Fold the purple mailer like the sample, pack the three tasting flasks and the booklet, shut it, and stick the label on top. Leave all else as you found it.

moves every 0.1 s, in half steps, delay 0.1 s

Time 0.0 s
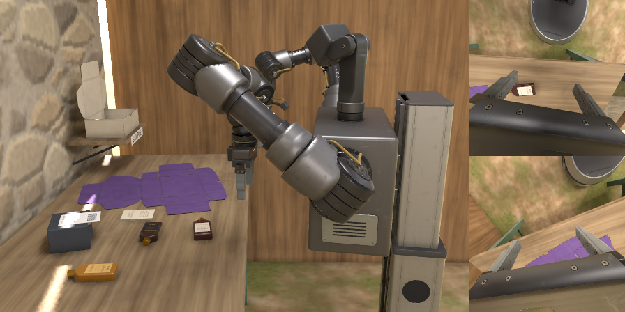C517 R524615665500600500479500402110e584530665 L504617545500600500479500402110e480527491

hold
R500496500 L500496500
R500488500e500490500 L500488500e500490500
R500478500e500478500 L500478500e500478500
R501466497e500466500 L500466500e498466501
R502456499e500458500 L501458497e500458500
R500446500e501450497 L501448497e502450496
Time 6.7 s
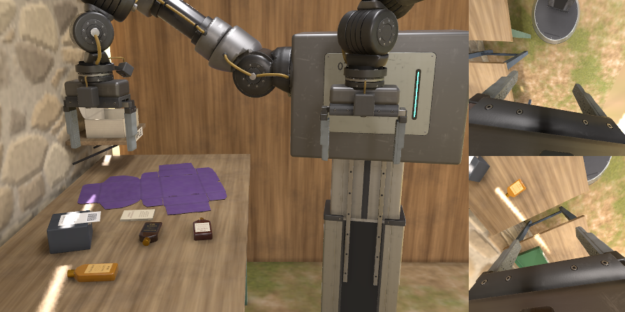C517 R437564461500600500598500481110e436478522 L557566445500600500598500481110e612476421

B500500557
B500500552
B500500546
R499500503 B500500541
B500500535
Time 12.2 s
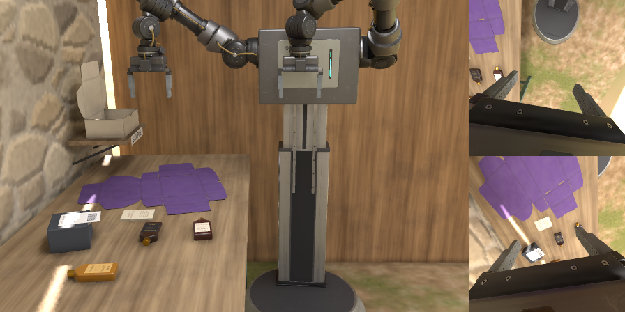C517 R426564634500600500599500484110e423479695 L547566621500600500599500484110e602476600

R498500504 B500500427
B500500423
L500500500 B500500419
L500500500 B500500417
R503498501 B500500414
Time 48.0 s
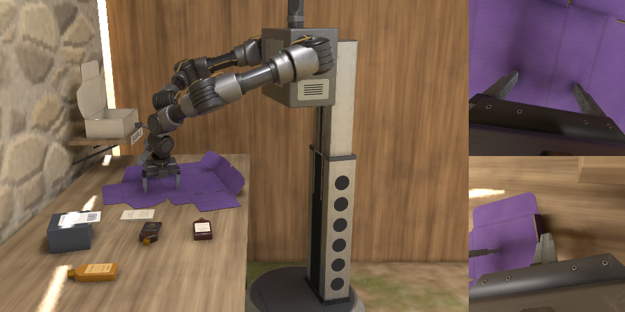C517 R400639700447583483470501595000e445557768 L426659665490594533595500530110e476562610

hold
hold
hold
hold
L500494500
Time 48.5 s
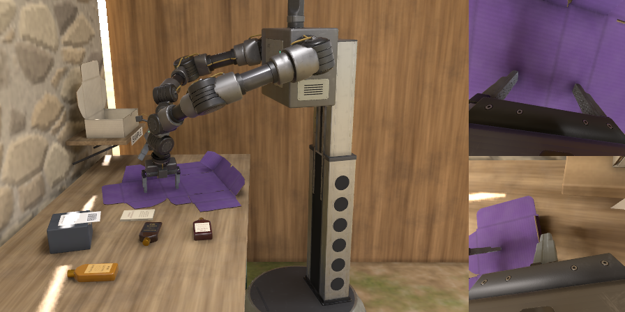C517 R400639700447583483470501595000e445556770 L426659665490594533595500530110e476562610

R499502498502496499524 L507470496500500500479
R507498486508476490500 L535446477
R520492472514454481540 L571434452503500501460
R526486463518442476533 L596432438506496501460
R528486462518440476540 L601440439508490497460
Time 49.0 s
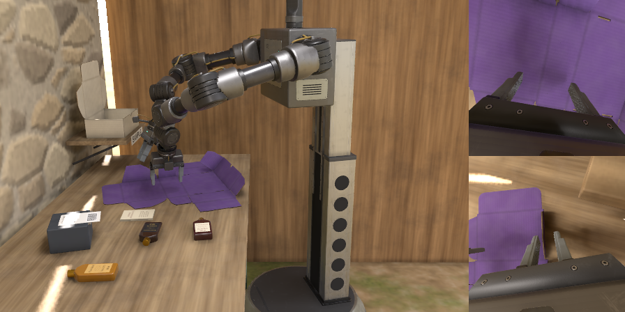C517 R402638696461590478446498584043e443551767 L437647657489593534595500531077e480554591

R525492466516438477500 L599454450509474489474
R525498469514438478528 L595472465513458479479
R526504471511436483500 L586486478514446474500
R530510470505436489511 L577494485514442474491e545514448
R532518472501434497500 L570498487514442474500
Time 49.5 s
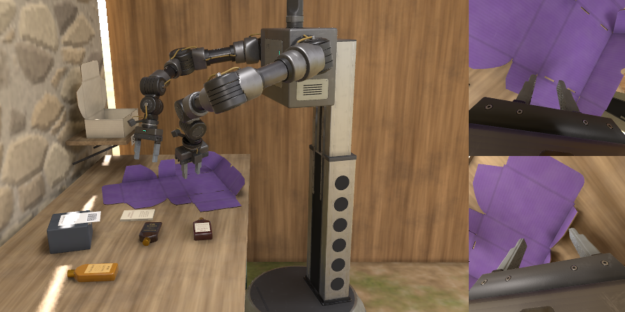C517 R409638688490596475410502543094e442546755 L460640649489591539576482562033e494554570

R533524471496434501509 L569500488513442472491
R534530472494432502500 L569500488513442472500
R533534473492434503507 L567500489512444475492
R531548474492436503500 L567500489514442474500
R529560476492444503500 L567500489514442474492
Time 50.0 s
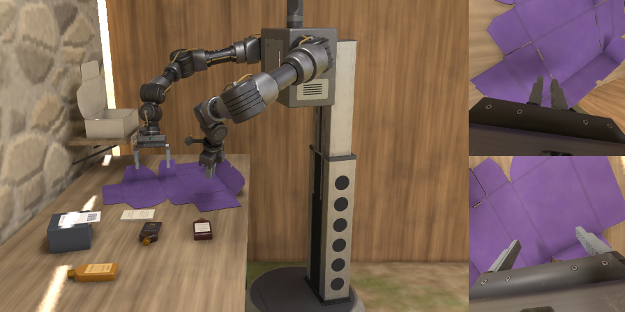C517 R418648680507595468402500480110e443549748 L479639645488589545524459588009e507559560

R519558485496464501500 L568500490513442472500
R508548494 L575502493511444473494e549514469
R502538499 L588506506510448476500e547520473
R499534503 L601512521509456482500e543536485
R501530502 L601526543507472488500
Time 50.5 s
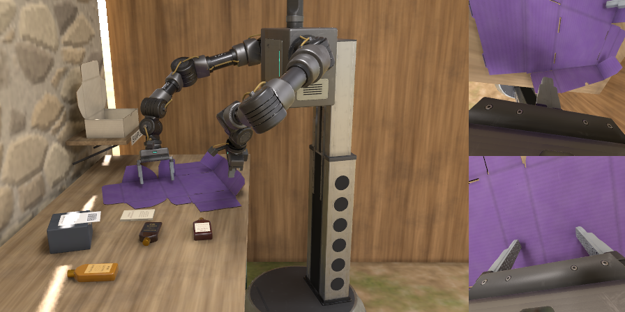C517 R420658678510594468405500470110e445557742 L498640646485587547479451584000e519565553

R500526500 L586542556
L546552551
R500522500 L509550535
L488532515
hold
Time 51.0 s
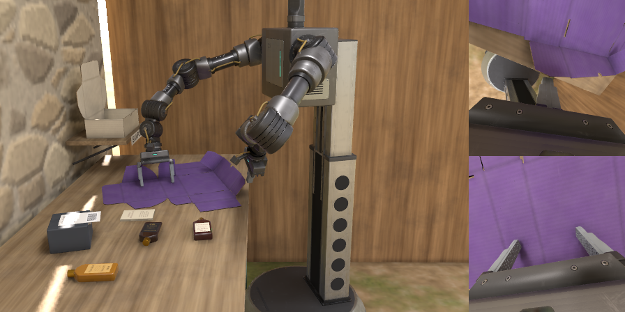C517 R420659679510594468405500470110e446558741 L509651657485587547474450583000e521580560

hold
hold
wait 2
L492500498
hold
hold
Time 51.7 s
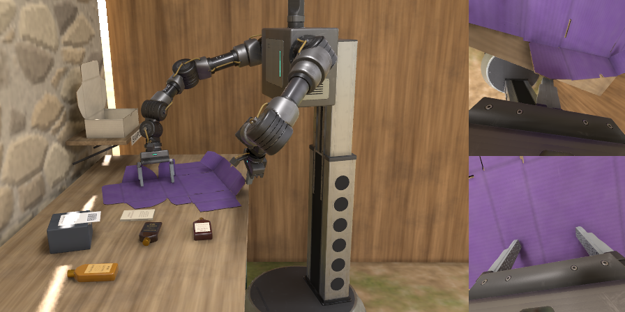C517 R420659679510594468405500470110e446558741 L509651656484587548474450583000e521580559

L494502499
hold
hold
L500516500501500497500
L498530501
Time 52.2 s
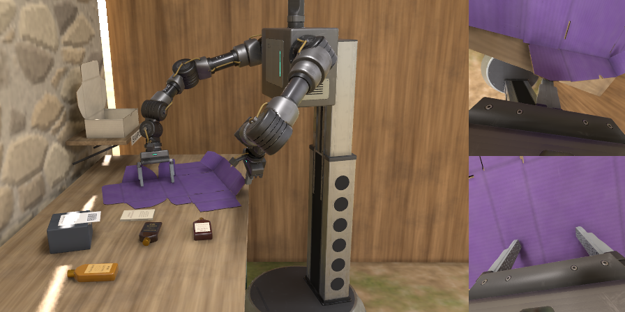C517 R420659679510594468405500470110e446558741 L509652656485587548474450583000e521580560

L472528490
L444516477
L438502472
L451494477e484472491
L455482487e476470497
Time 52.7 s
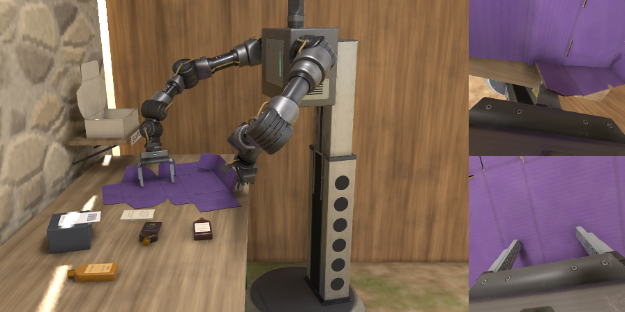C517 R420659679510594468405500470110e446558741 L498654652485587548474450583000e520577559

L455474497e469472504
L452470511e461478514
L455474523e455482523
L458480535e451490531
L466488542e454498536
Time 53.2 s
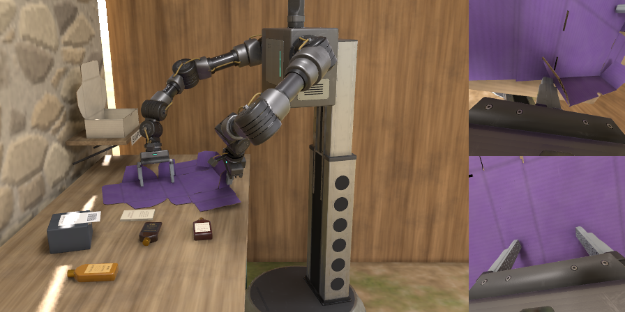C517 R420659679510594468405500470110e446558741 L489648655485587548474450583000e510572562

L475496546e459506539
L482500548
L489508548
L498514544
L506518537
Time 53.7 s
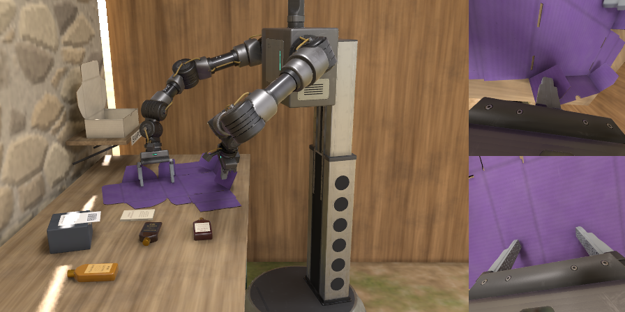C517 R420659679510594468405500470110e446558741 L486649667485587548474450583000e502575572

L511520531
L512520525
L511518517
L507512510
L500504500
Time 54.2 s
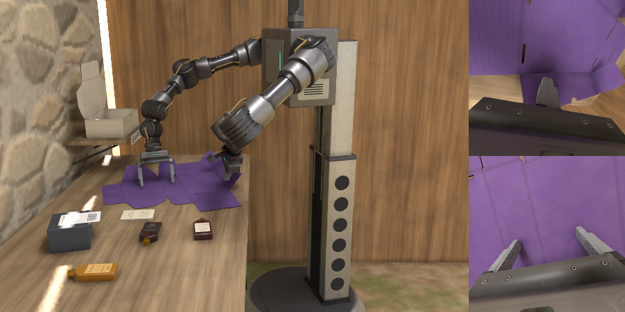C517 R420659679510594468405500470110e446558741 L489653673485587548474450583000e501580577

L484490484
L474478465
L477474443
L490480432
L506494431
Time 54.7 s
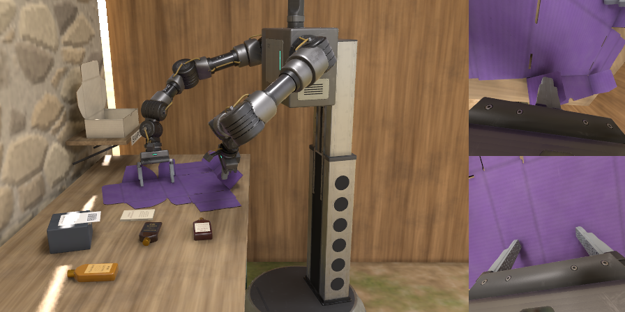C517 R420659679510594468405500470110e446558741 L486648661485587548474450583000e504574569

L521506435e551484444
L534518451
L530524458499500498500
L493524447483500492500
L447516427466500489500
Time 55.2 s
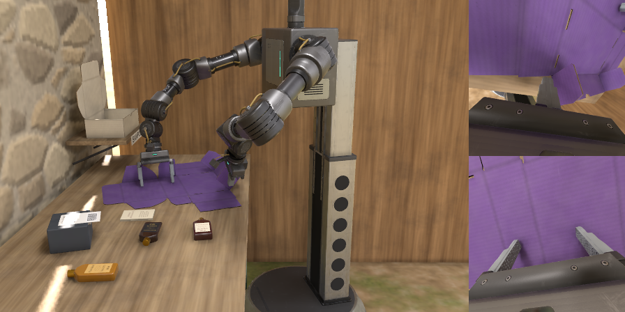C517 R420659679510594468405500470110e446558741 L492652649487589544473454585000e514572560

L413508424461500488500
L401506431461500488500
L397504439463500488500e416450561
L394504443464500490500
L393512451469500490500
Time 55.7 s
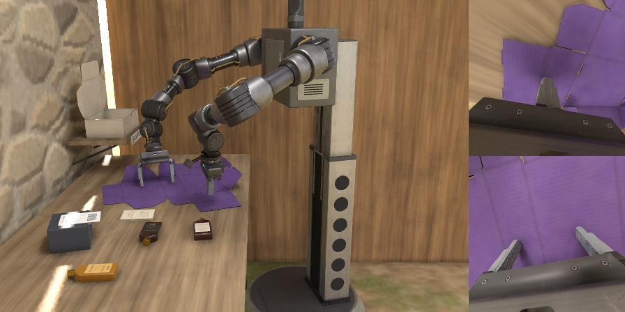C517 R420659679510594468405500470110e446558741 L467653631497599511470488595000e495560571

L397520461474500491500
L415524473482500495500
L438520483489500498500
L467514493
L486508497
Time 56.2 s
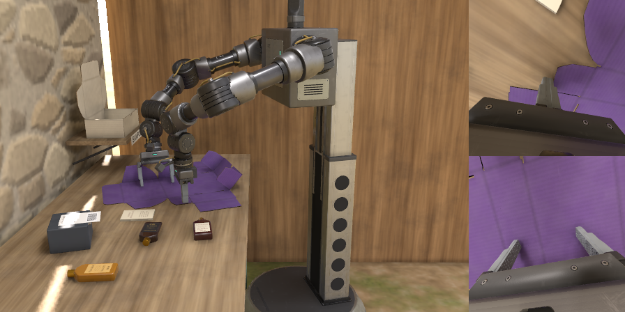C517 R420659679510594468405500470110e446558742 L452657626501600501470500595000e485559585

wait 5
L497504499
hold
hold
hold
L496510501498500501500
L495516503
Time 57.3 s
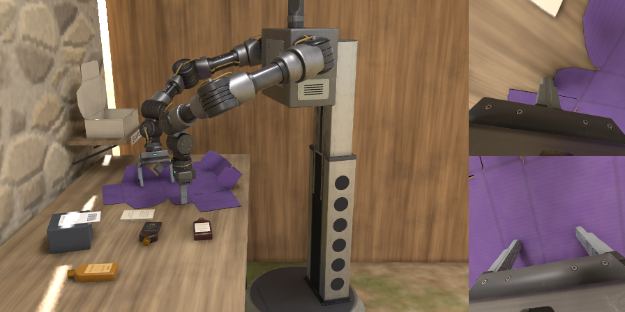C517 R420659679510594468405500470110e446558741 L452658626500600500470500595000e485559585

L495518503
L496516501
L494512509
L492504517
L492496517
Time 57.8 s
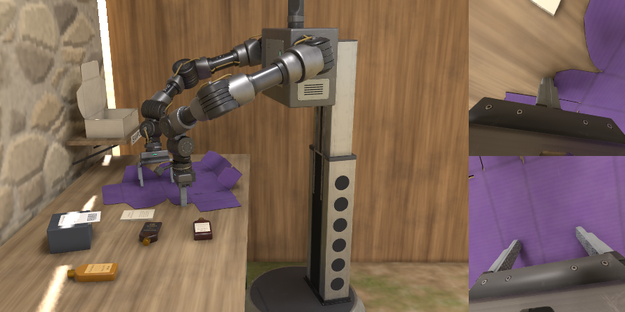C517 R420659679510594468405500470110e446558741 L451660627500600499470500595000e484561587

R502522499 L493486512
R500522500 L491476516
L491472518
L490470521
L489470527
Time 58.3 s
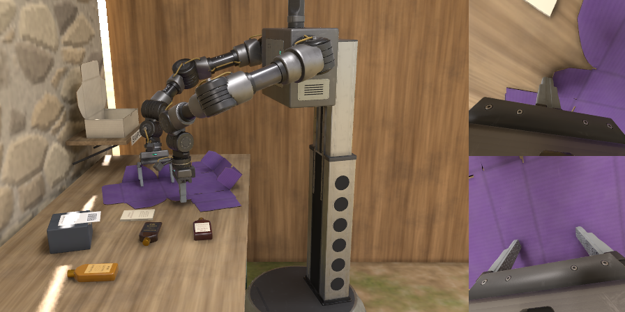C517 R420659679510594468405500470110e446558741 L451655628500600498470502595000e483558588

L486470533
L483472540
L482478546
L481484551
L480498559
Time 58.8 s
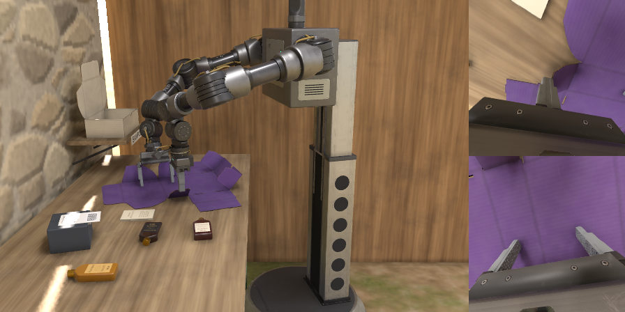C517 R420659679510594468405500470110e446558741 L449646634500600498470502595000e480553592

L479510565
R501522502 L479508555
R501522502 L480506549
L482514546
L483524540
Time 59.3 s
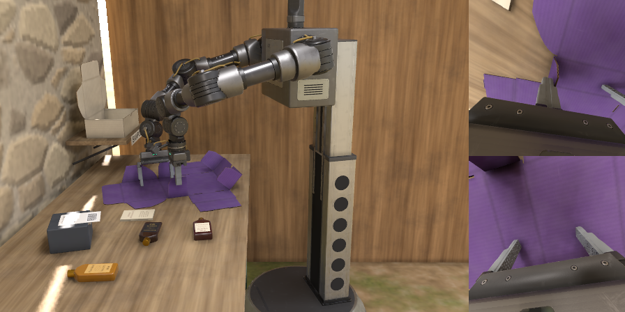C517 R420659679510594468405500470110e446558742 L445648648500600500470500595000e476555604

L486532536
L488536529
L490536521
L491536516
L493532512
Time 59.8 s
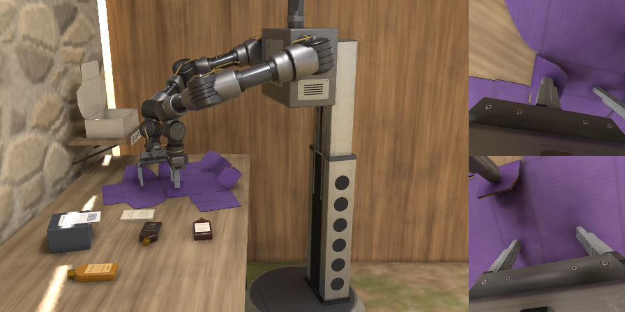C517 R420659679510594468405500470110e446558742 L442656656500600500470500595000e475561613

L494526506
L496516501
R502522499 L497508499
L498490494e496484491
L502470484
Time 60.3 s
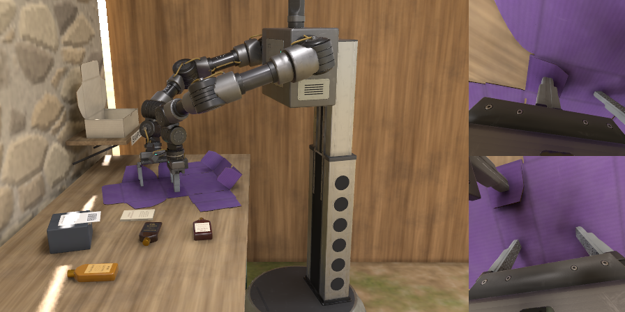C517 R420659679510594468405500470110e446558741 L442658656500600500470500595000e475561614

L504454471
L508454458
L512466449
L508478444499500503500
L482492433495498518500
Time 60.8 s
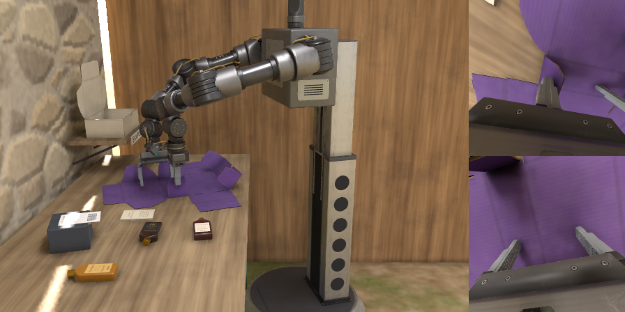C517 R420659679510594468405500470110e446558742 L445647646499600500470500595000e476554601

L452504424489498534500
L430520421488500537500
L422532427491500530500
L417540430492500524500
L419540434493500522500
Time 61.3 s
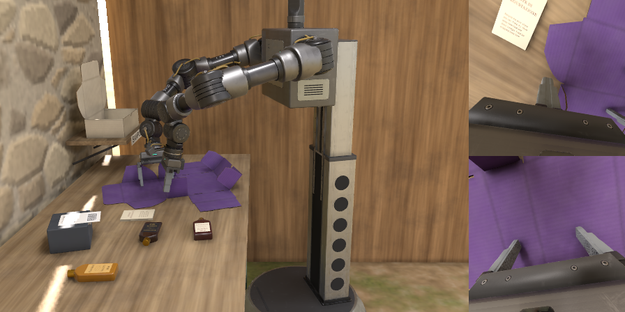C517 R420659679510594468405500470110e446558742 L429652627473596491469500595000e481556591

L434532448494500516500
L453524462496500512500
L473514482
L488508493
hold
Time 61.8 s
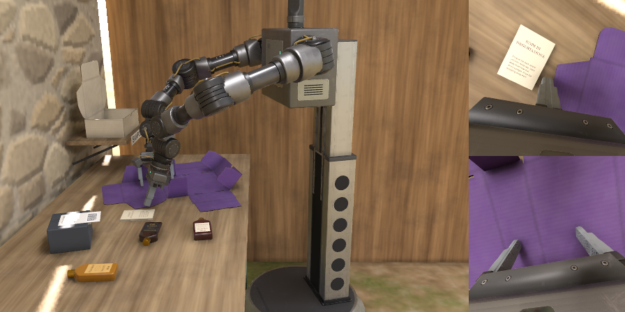C517 R420659679510594468405500470110e446558742 L420657619465593488469500595000e482559591

hold
hold
hold
L497510502
L498518504500502500500
L498520504
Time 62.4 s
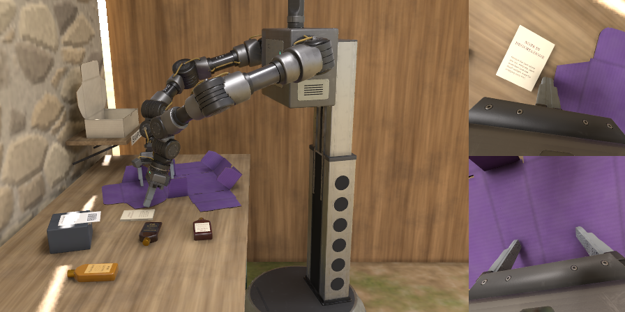C517 R420659679510594468405500470110e446558742 L420658620464593488470500595000e482560591

L497516502
L493510507
L491506516
L491498516
L493488512
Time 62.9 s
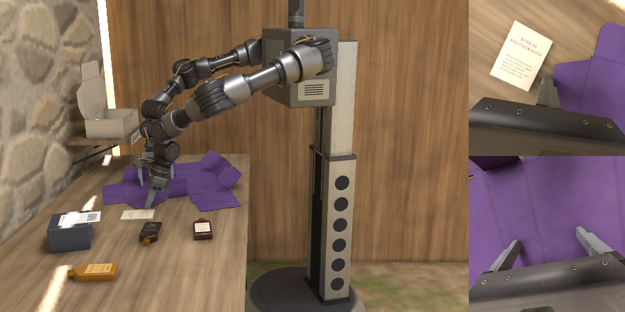C517 R420659679510594468405500470110e446558741 L420659621465593488470501595000e481561593

R502522499 L492478513
L491472516
L490472521
L490472524e492476506
L487472531
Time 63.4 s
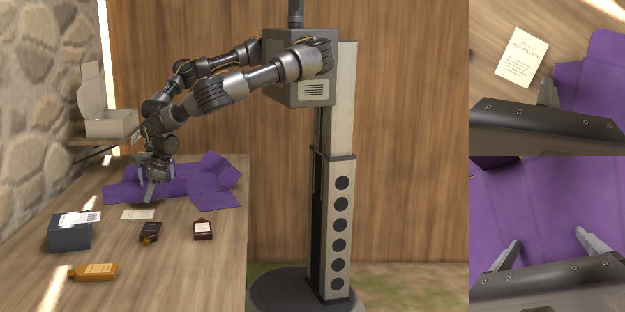C517 R420659679510594468405500470110e446558742 L419652623465593487470502595000e480557593

L486474536
L485480542
L484486544
R502522499 L481498551
L480508559
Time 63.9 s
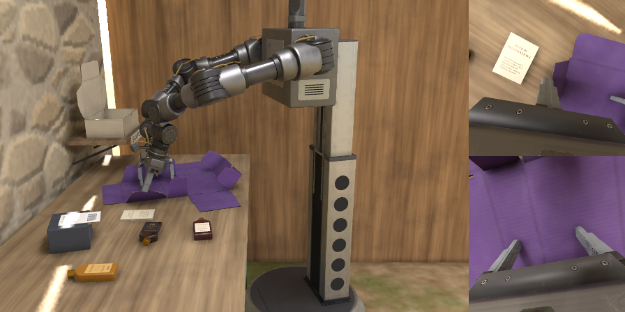C517 R420659679510594468405500470110e446558741 L416646632464593488470501595000e477553599

L478512558
L481508551
L484512544
L485520542
L486528536
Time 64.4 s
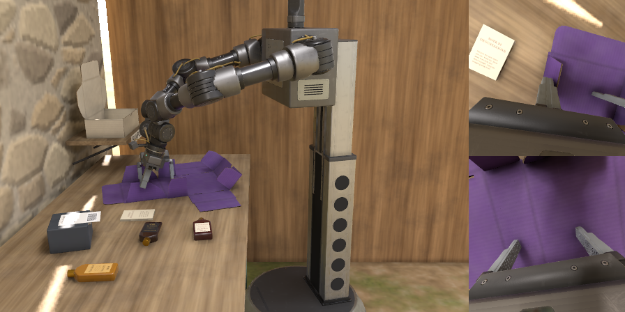C517 R420659679510594468405500470110e446558742 L412649643464593488470500595000e474556611

L488534532
L490536524
L491536518
L493532512
L494528506
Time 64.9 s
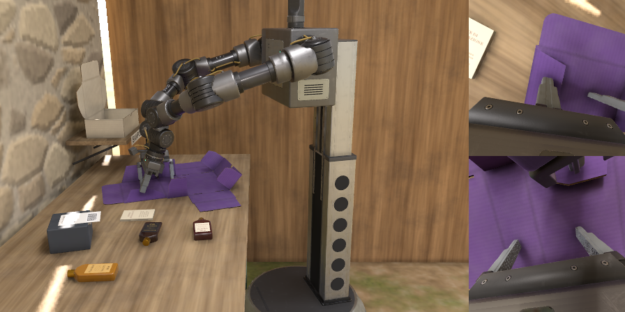C517 R420659679510594468405500470110e446558742 L411656648464593488470500595000e474562620

L497518502
L497508499
L498490494
L502470484
L504456471
